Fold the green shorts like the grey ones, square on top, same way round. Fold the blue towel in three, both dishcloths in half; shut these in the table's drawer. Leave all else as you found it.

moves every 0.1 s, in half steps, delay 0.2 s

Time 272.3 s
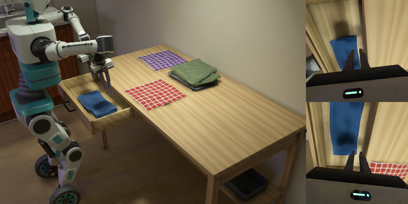C530 R423733682512599506583486554018e438635613 L399733720515599501583486554018e352644780

hold
hold
hold
R520490520501488492503 L518490528503486492503
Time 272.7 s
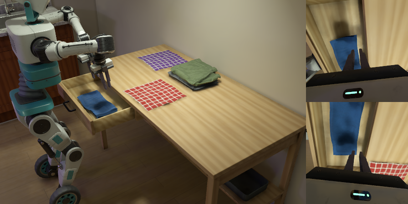C530 R423733682513599506583486554018e438635613 L399733719515599501583487554018e352644780

R540478542501474485505 L533478557503474486505
R549474554500468483500 L539474569503468486500
R549474554502468484508 L539476567503468486508
R547474551502470484500 L540474566504468484500
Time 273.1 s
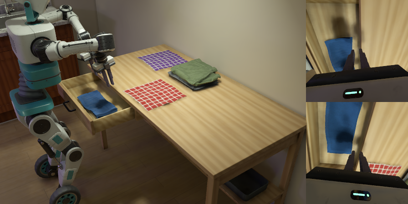C530 R429730688518598508575481563023e439634616 L403730727521598505575481563020e349643783

R548474549502470482503e497482526 L537474567502468484503
R549474552502468482500 L537474567502468484500
R549474552500468483500 L539474567504468484500
R547474551500470483500 L537474567503468486500e490486505
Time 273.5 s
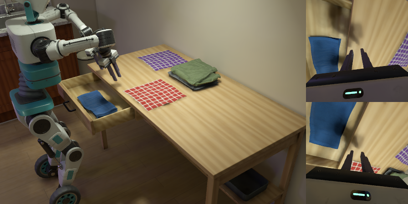C530 R440724701529594516552471580029e438630623 L412724744531594514552471581029e342640788

R545476552502470482505 L536476566503470486505
R542486549499472480500 L536486558500472483500
R537498543495474479500e496496539 L536500547495474479500
R536506543493476478500e496498541 L536508543493476478500
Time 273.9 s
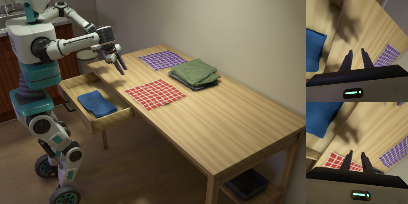C530 R449719710536591522531466589034e438629627 L419719757536591522531466589034e341638789

R536506543493476478505e495502537 L536506543494476476504
R534506540493476478500e495508537 L534504540494476476500
R534504542493476478500e495506532 L536504543493476478503
R536504543495476479500e493508536 L536504543493478478500
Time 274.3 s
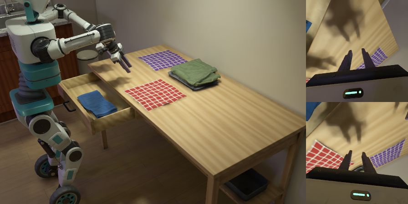C530 R457720720546585525508468594039e436629635 L427720766546585526508467594038e338642791

R536506543495476479504 L534504542493478478500
R534504542494478476500 L534504542493476478500
R534504542493478478500 L536504543493476478504
R533504544493476478500e496520524 L536506543493476478500
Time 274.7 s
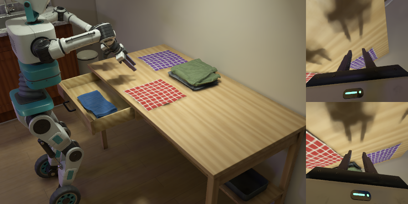C530 R465721729554579530486473595043e435631643 L435721776554579530487473595041e336647792

R533504544493476478505e499534519 L534506542493476478500
R534504542493476478500 L533504544494476476500
R535504545495476479500 L536504543494478476500
R539512544496482482500e495538519 L543512539496484482500
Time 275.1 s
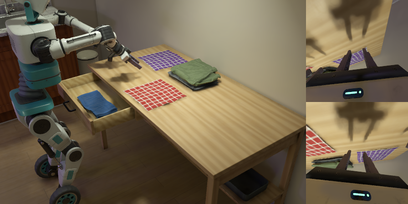C530 R473722740561570537463484592048e434637650 L443722786561570538463483591045e336654791

R544520544497490484500e492554527 L555518537497490484503
R548524543498494487500 L562522535498494487500
R548522545498494487500 L562522535498494487500
R547520547499492485500 L560522535498494487500
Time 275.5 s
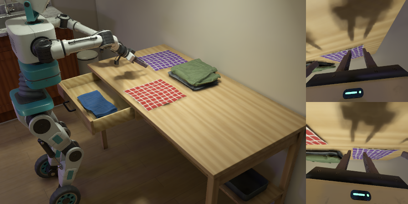C530 R481725749565564541453491588048e432644655 L453725794565564541453491588045e340659789

R548522545499492485500e471562538 L560522535499494485500
R548524543498494487500 L562522535499494485500
R545522540500494487500 L559520532498494487500
R526510527501496492500 L536512519499496491500
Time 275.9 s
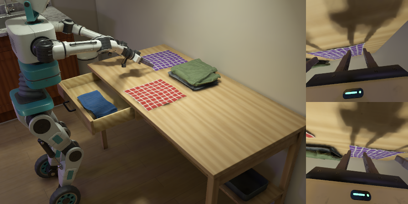C530 R491730759569558544448498585048e427655664 L466730802569558544448497586048e347666781

hold
hold
R500500500 L500498500500500500500
hold
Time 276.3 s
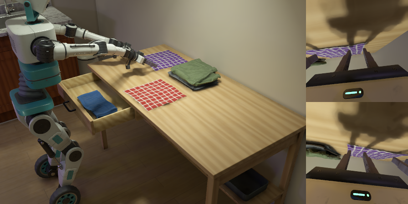C530 R496732763571555545446500584048e420664671 L472733805571554545446500584048e354670773

hold
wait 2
R505506504 L504506499
R509512505 L508514501
R508516507 L509518503
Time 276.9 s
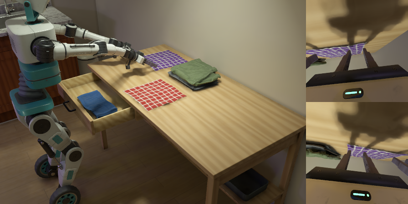C530 R496732763571555545446500584048e420664671 L472732806571554545446500584048e354670773

R509516505 L509514505
R505512504 L506510502
R502508501 L502508501
R500506500 L500508500
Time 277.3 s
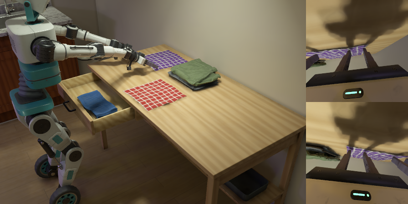C530 R498735764570555545446500584048e414669675 L474735806571554545446500584048e356672769

R501508498 L500508500
hold
hold
hold
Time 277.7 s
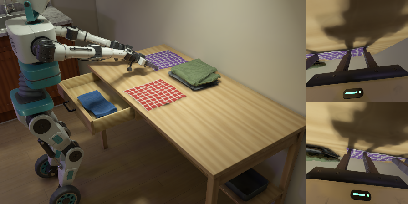C530 R498737764571554545446500584048e410672677 L474737806571554545446500584048e357673767

R500502500 L500502500
R500504500 L500504500
hold
hold
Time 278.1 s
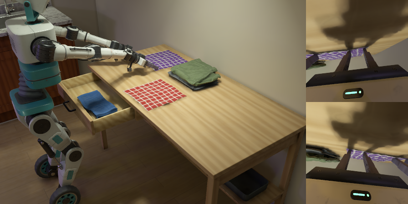C530 R498737764571554545446500584048e410673677 L474737806571554545446500584048e357673767

R494502500499500502500 L494504498499500502500
R487504495 L488504493
R483504488497500503500 L481504489497500503500
R476504483496500505500 L474504484496500505500e482486532
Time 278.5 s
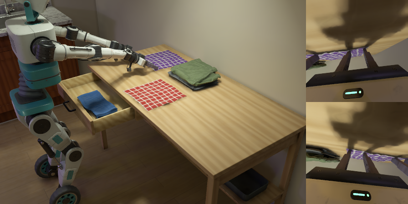C530 R497737764570555545446500584048e411672677 L473737806571554545446500584048e357673768

R468504478495500507500 L467504479495500507500
R463504474495500509500 L460504475495500509500
R457504472494500511500 L455504473495500509500
R455504473494500511500 L455504473495500509500
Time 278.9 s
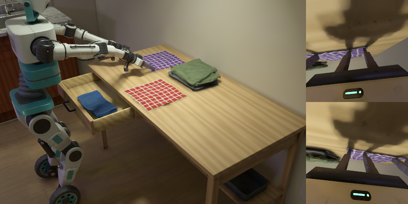C530 R491737760569558544446500584048e421665669 L467738802569558544446500584048e352671774

R456504474495500509500 L456504474495500509500
R462504476495500507500 L460504475495500509500
R476504483496500505500 L476504485495500507500
L491504495
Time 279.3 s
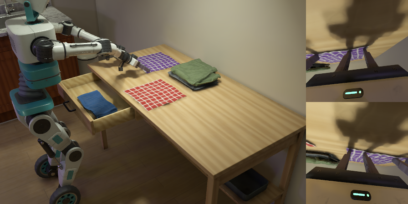C530 R482738754565563542446500584048e427658662 L458738796565563542446500584048e346669781

hold
R500502500
R498502499 L498504499
R489504494497500503500 L488504493
R479504486496500505500 L476504485496500505500
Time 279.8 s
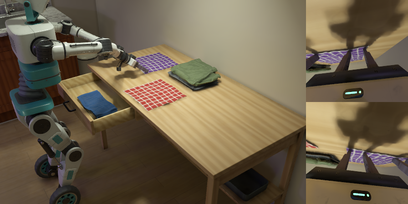C530 R480738753565564541446500584048e429657661 L456738794564565541446500584048e344668783

R465504479495500507500 L466504477495500509500
R457504472495500509500 L457504472495500509500e483486517
R452504468494500511500 L450504469495500509500
R448504468494500511500e511476483 L446504468494500511500
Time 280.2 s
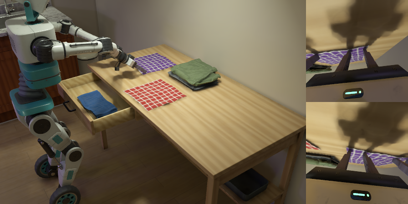C530 R476738750563567540446500584048e430655658 L452738792562567540446500584048e342668785

R446504468492500510500 L447504466492500510500
R448504466492500510500 L447504466492500510500
R448504466493500512500 L445504465493500512500
R448504466493500512500 L445504465493500512500
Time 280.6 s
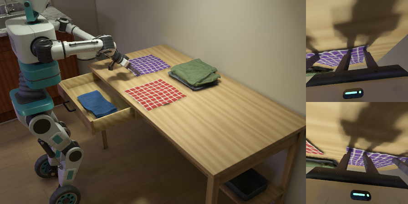C530 R465738743558572537446500584048e433650654 L441738784558572537446500584048e336665789

R447504466492500510500 L447504466494500511500e485488512
R446504468492500510500 L447504466494500511500
R448504466494500511500 L447504466492500510500
R448504466494500511500 L447504466492498510500
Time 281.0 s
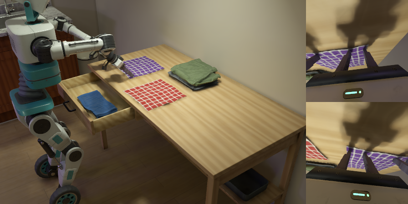C530 R454738736553578534446500584048e434647650 L429738777553578534446500584048e332664792

R447504466492500510500e502486494 L445504465493498512500e492498504
R446504468492500510500 L445504465493500512500e487494508
R450504469492500510500 L448504468494500511500e487498506
R453504470494500511500 L451504470495500509500e487498506
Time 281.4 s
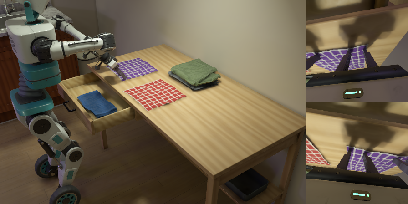C530 R442738728547583530446500584048e435645647 L417738769547583530446500584048e329663794

R457504472494500511500 L455504471495500509500e490498505
R460504475495500509500 L460504475495500509500e492498504
R467504479495500507500 L467504479495500507500
R478502485 L476504485496500505500
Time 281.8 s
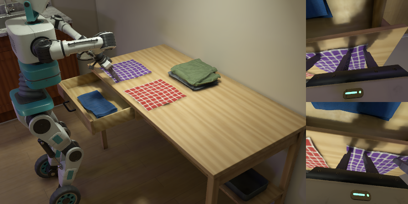C530 R432738722541587527446500584048e436643646 L407738762542587527446500584048e326662795

R488502493 L488504491
L497502497
R499496502499500502500 L498496499
R503482503 L502482501
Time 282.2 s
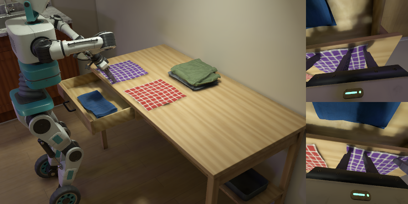C530 R427738718539589525446500584048e436643645 L402739759539589525446500584048e325662795

R514454509 L514452507
R522434515 L524432515
R517452511 L517452511
R507482505
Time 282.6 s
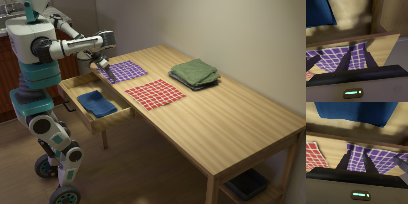C530 R428734719538589525446500584048e436640644 L403734760539589524446500584048e325660796

hold
R500500500
R501502498500502500500 L501500503499502502500
R510502502502514507500 L506500506502514507500
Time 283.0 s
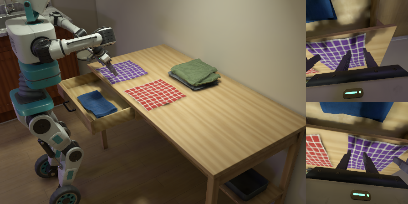C530 R430727721538589525446500584048e436636643 L405728761539589524446500584048e325657796

R518500504504526512500 L512500513504526512500
R521500506503532514500 L516500514505532515500e506478500
R521500506503534514500 L516500514505532515500
R521500506505532515500 L513500516503532514500
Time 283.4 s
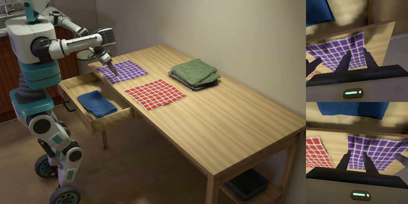C530 R432727721536590522455496589048e436637643 L406728763536591522455497589048e325656796

R521502506505532515503 L513500516503532514503
R521502506505532515500 L513500516505532515500
R521500506505532515500 L513500516505534515500
R521500506505532515500 L515500516505534515500
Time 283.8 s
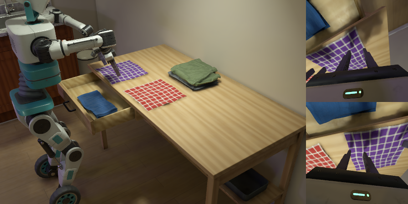C530 R437728722531594517479490597048e437640643 L409728766531594517478490597048e327652796

R521500506505532515500 L515500516505532515500
R521500506503532514500e499502504 L513500516505532515500
R521500508503532514500 L513500516503532514500
R516504510502532511500 L516504510502534511500
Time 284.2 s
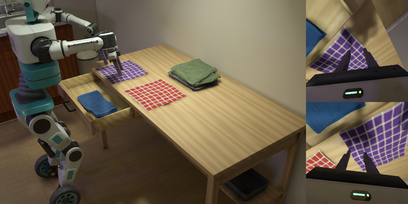C530 R442728724523596513505485599051e437642643 L412728769524596513505485599051e331650794

R512508509500534511500 L518508504500534511500
R511512510498534510500 L517512500498534510500
R512512513498534510500 L517512500498534510500
R510512512498534510500 L519512501498536510500
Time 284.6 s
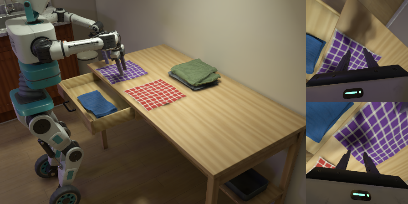C530 R445729726516598509534486593051e435645647 L416729772516598509534486593051e336650792

R511512510499534508500 L519512501499536508500
R510512512499534508500 L517512500499534508500
R509510512498534510500 L516512502498534510500
R510510512498534510500 L516512502498534510500
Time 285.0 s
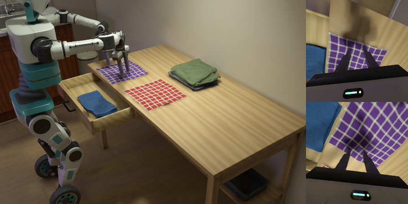C530 R448731728511599505555490583051e434648652 L420731772511599504555490583051e341651789

R510512512498534510500 L518512502498534510500
R510512512499534508500e485510531 L518510502498534510500
R510512512499532508500e483508530 L516510502499532508500
R505512508499520504500 L508514501501520504500
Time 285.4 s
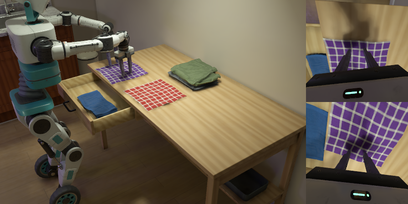C530 R450734731504600501575497566051e431651658 L423734772504600501575496566051e348653784

R501514503 L504516501
R502516501500500500500 L502516501
R500516500 L500514500
R500512500 L500512500
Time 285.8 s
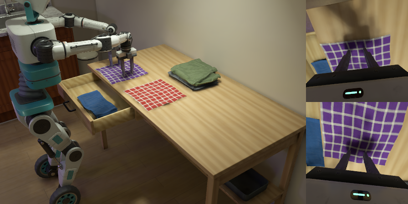C530 R451736732500600500585500553051e428653663 L426737772500600500584500554051e352655779

R501510498 L499510502
R500508500 L500508500
R500508500 L500508500
hold
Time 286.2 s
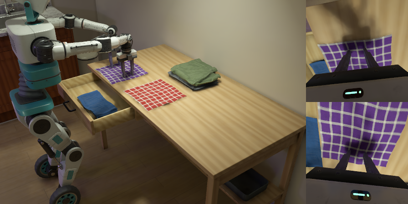C530 R451739732500600500584500554051e427655663 L426739772500600500584500554051e352657779

hold
R500504500500500500493 L500502500500502500493
hold
L499502502500500500500
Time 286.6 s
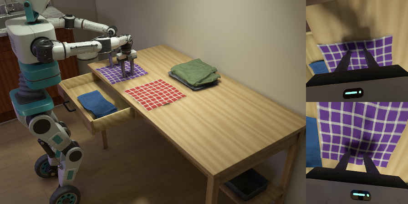C530 R451740732500600500584500554051e427655663 L426740772500600500584500554051e352657779

hold
hold
hold
R500504500500500500492 L502502501500500500492
hold
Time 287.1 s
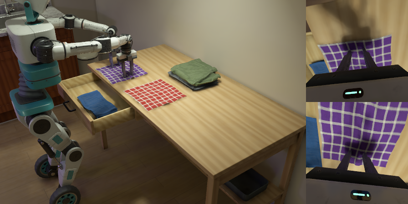C530 R451740732500600500584500554044e427655663 L426740772500600500585500553044e352657779

L500502500
hold
R500504500500500500493 L500502500500500500493
hold
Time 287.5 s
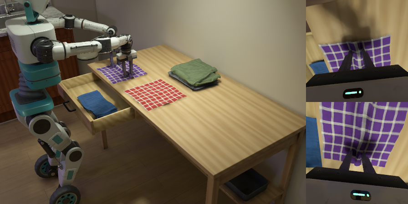C530 R451740732500600500584500554036e427655663 L426740772500600500585500553036e352657779

hold
hold
R500504500500500500492 L502502501500500500492
hold
hold
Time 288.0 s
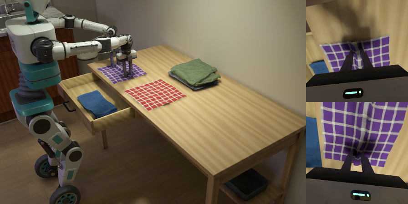C530 R451740732500600500584500554022e427655663 L426740772500600500585500553022e352657779

hold
R501504498500500500493 L500502500500500500493
hold
hold
hold
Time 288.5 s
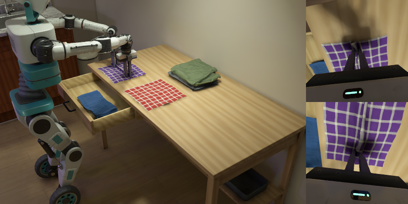C530 R451740732500600500584500554015e427655663 L426740772500600500585500553015e352657779

R500504500500500500493 L500502500500500500494
hold
hold
hold
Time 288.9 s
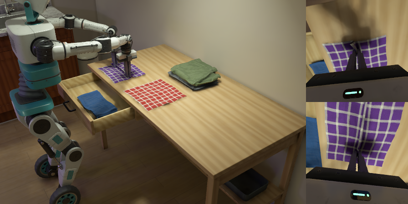C530 R451740732500600500584500554006e427655663 L426740772500600500585500553007e352657779

R501502498500500500495 L500502500500500500495
hold
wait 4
R500492500 L500492500
R500480500 L500480500
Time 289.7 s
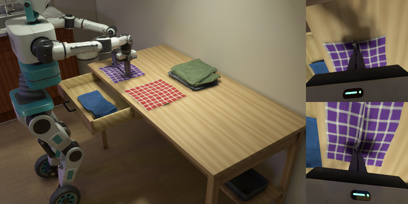C530 R451740732500600501584499554002e428655662 L426740772500600500585500553002e352657779

R501472503 L502472501
R499470502 L501470498
R498458499 L499458497
R498444495 L498444495498500499500
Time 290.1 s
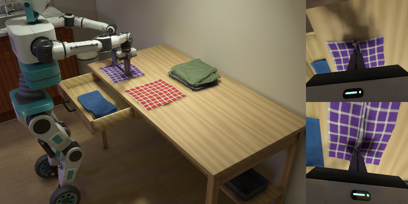C530 R451736732500600500584500554002e428654662 L426736772500600500585500553002e352655780

R498440495 L496438492496498499500
R495440496e504462495 L496438494496498499500e497484508
R496440494 L497440497
R496440492 L495442492496500499500
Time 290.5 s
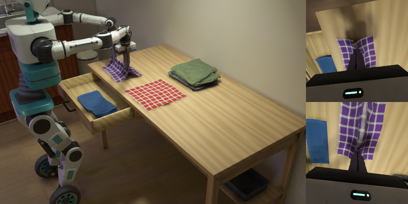C530 R450724732500600501584499554002e430648660 L425724771501600499584500554002e350650782

R487442483 L488442481
R481444472 L480446474498500499500e483450511
R477446468 L476448468498500499500e483454511
R474450465497498501500 L474448465
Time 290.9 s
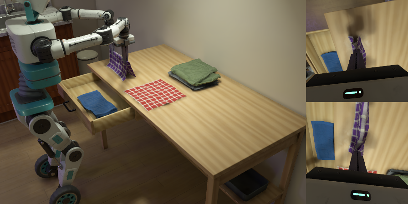C530 R448711729501600501584499554002e431640656 L423711768502600497584500554002e348645784

R470466459497498503500 L470464459495500502500
R467484452496500505500e511480457 L467482452
R466490447496500505500 L465490449496500505500
R464490447494500504500 L466492447496500505500
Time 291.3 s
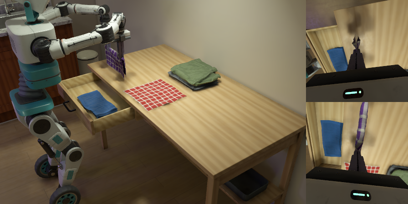C530 R443702720500600500584500554002e434634647 L417702760502600495584501554002e344638786

R463490448494500504500 L466492447494500504500
R463492448494500504500 L463492448
R463498444496500505500 L460498445496500505500
R461504439496500505500 L459504438495500507500
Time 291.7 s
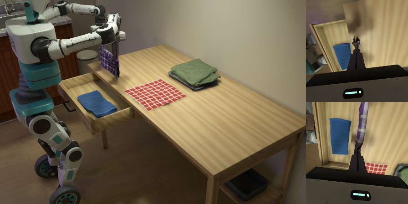C530 R434700707497600496584505554002e437631635 L409700747500600492584504554002e342637787

R459508438495500507500e504498448 L457508436495500507500
R457508437495500507500 L457508437496500505500
R457508437495500507500 L457508437496500505500
R459510438495500507500 L459510438495500507500
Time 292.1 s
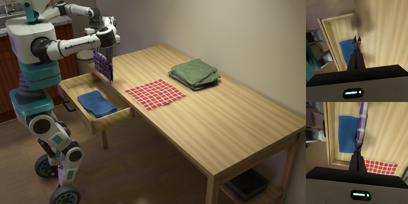C530 R426701696494600494584508554002e438631626 L401701735497599490584509554002e343637787

R458518444495500507500 L461518443495500507500
R460526451495500507500 L461526450496500505500e508506495
R461530454495500507500 L461530454496500505500
R461530454496500505500 L461530454495500507500
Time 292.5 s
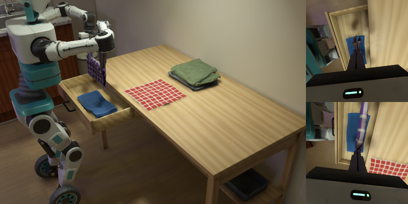C530 R417704683490599492583513554002e438633616 L392704722493599487583513554002e345638785

R462530452496500505500 L461530454495500507500
R463530455495500507500e496508469 L463530455496500505500
R470530466e497508480 L470528466496500505500
R477528475496500505500 L477528475496500505500
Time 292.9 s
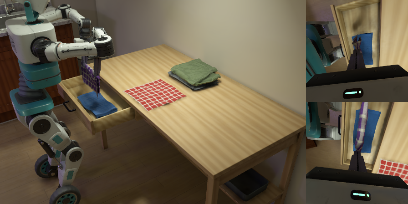C530 R409710672486598489583518553002e438637609 L384710712489598484583518553002e347641784

R480528480496500505500 L482528481
R482528481498500506500 L482528481497500503500
R482528481499500504500 L482528481496500505500
R482528481497500503500 L482528481
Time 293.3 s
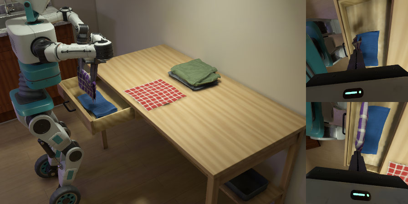C530 R404717667483598487582522553002e438639605 L379717706486597482582521553002e349645782

R483528481497500503500 L482528481499500504500
R483526481499500504500 L483526483499500504500
R490516488499500504500 L490516488
hold
